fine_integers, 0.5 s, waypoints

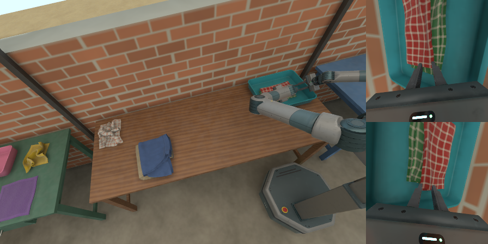R 711 -153 52, 52 17 -84, 85 1 53, 31. L 689 87 52, 55 -7 -83, -83 -16 -53, 31. Base. Camera -113 903 1198, 56 -4 -83, -23 -97 -11
71128,-15338,5163,19022,20185,7208,3131,68940,8741,5223,-20586,17955,-6801,3093,0,0,0

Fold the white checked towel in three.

67041,-15117,9910,20128,21258,5563,4377,65161,8825,10001,-21579,19354,-5377,4290,3,0,-2
